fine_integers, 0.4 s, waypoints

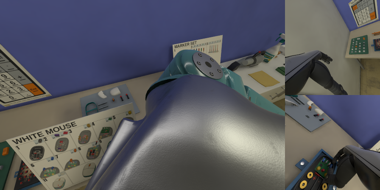R 53 -451 835, -3 10 -99, 64 -77 -9, 10, tips 18 30 106, 18 64 108, 7 45 69. L 399 459 1240, 0 0 -100, -100 0 0, 96, tips 15 12 123, 21 -106 124, 4 -106 125. Base. Head -69 51. Camera 66 -71 1454, 23 -59 -78, -93 -36 0
5338,-45065,83484,-28605,-10314,-146,982,1789,2962,10637,1808,6418,10789,658,4470,6927,39946,45905,123956,22214,-22204,-11,9600,1514,1199,12309,2121,-10566,12424,409,-10619,12530,0,0,0,-12028,8915

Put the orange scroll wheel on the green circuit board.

5391,-45051,83981,-28606,-10319,-147,1077,1739,2670,10694,1716,6693,10745,659,4401,7308,39909,45903,123962,22219,-22218,4,9600,1514,1199,12309,2121,-10566,12424,409,-10619,12530,25,-1,-5,-12024,8913
